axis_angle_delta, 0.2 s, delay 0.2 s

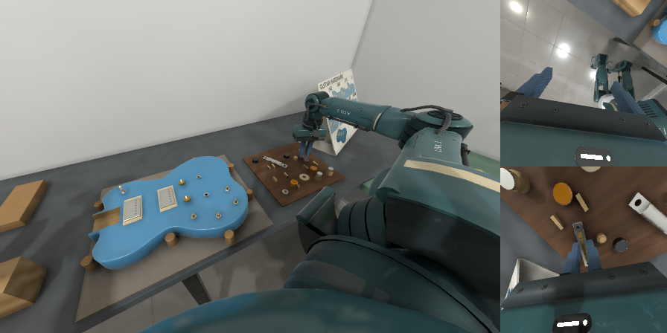R 355 -611 21, 1 0 -100, 60 80 1, 13. L 279 369 339, 0 0 -100, 0 -100 0, 110. Base. Head -43 39. Camera 92 -59 419, 56 -53 -63, -69 -73 0

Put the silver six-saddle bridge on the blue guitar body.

right position: 0.8 3.3 7.0; rotation: 0.09 0.02 1.00 2.3; gripper: 0.0
left position: 0.0 0.0 0.0
base: 0.0 0.0 0.0
head: 0.1 0.0
